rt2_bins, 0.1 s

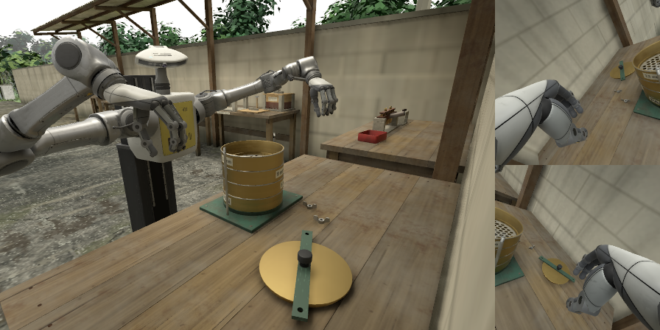R 542 -491 285, 24 6 -97, 94 24 25, 48, tips 13 19 134, 25 83 135, 6 83 135, -12 83 131. L 712 167 283, 18 -17 -97, -71 66 -25, 30, tips 15 -28 134, 25 -74 136, 7 -73 135, -11 -74 132. Base. Camera 952 -882 424, -45 83 -32, 88 48 -2

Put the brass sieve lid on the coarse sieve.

0 128 128 128 128 128 128 138 128 128 128 128 128 128 128 128 128 128 128 128 128 128 128 128 128 128 182 128 128 128 128 128 128 128 128 128 128 128 128 132 111 134
